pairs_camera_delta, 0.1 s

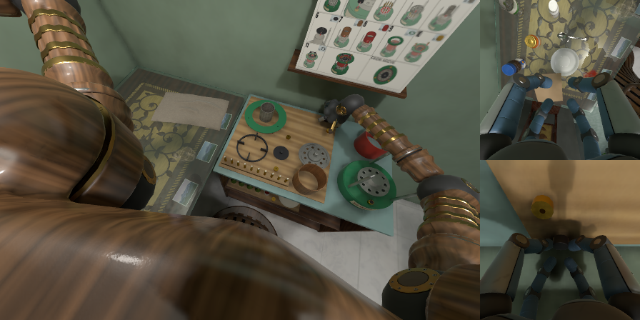R 534 -266 954, 20 -11 97, -45 -89 -1, 37, tips 0 -31 177, 31 4 177, 0 26 175, -24 0 175. L -695 -8 385, 0 42 91, 76 -59 27, 50, tips 0 35 179, 35 0 178, 0 -35 178, -34 0 178. Base. Camera 1556, 0 -42 -91

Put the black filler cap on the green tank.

R: position x=-11 y=-2 z=-11 grip=-17 thumb thumb_x=+0 thumb_y=+6 thumb_z=-2 index index_x=-8 index_y=-5 index_z=-3 middle middle_x=+0 middle_y=-2 middle_z=-1 ring ring_x=+2 ring_y=+0 ring_z=-1 | L: position x=+0 y=+0 z=+0 grip=+1 index index_x=+0 index_y=+0 index_z=+0 middle middle_x=+0 middle_y=+0 middle_z=+0 ring ring_x=+0 ring_y=+0 ring_z=+0 | base forward=+0 left=+0 turn_left=+0.0
